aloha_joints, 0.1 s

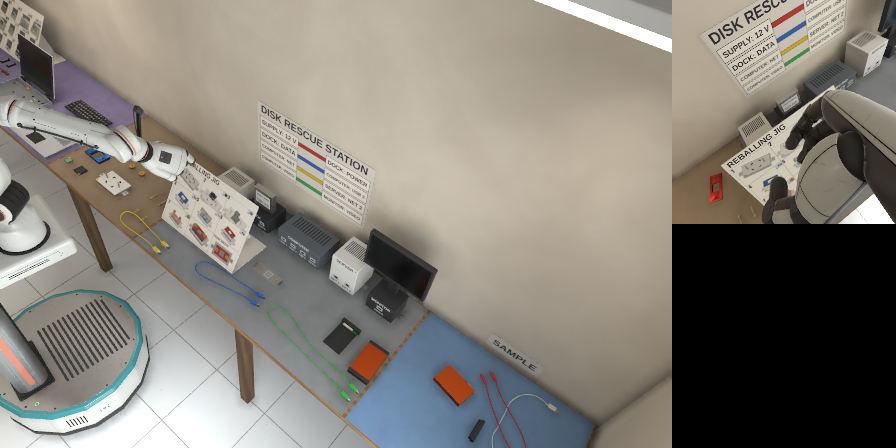R joints 48 0 103 21 76 -24, 533 -220 442, 24 69 -68, 74 -58 -33, 27, tips 24 33 154, 23 100 157, 9 62 106, -14 57 94, -30 56 85. Torso joints 564. Base. Camera -15 -1451 1550, 52 44 -73, 72 -68 11
[0.833, -0.007, 1.801, 0.366, 1.321, -0.414, 0.20, 0.024, 0.033, 0.154, 0.023, 0.100, 0.157, 0.009, 0.062, 0.106, -0.014, 0.057, 0.094, -0.030, 0.056, 0.085, 0.564, 0.000, 0.000, 0.000]

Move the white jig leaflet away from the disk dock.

[0.833, -0.007, 1.801, 0.366, 1.321, -0.415, 0.20, 0.024, 0.033, 0.154, 0.023, 0.100, 0.157, 0.009, 0.062, 0.105, -0.014, 0.057, 0.093, -0.030, 0.055, 0.084, 0.564, 0.003, 0.038, 0.000]
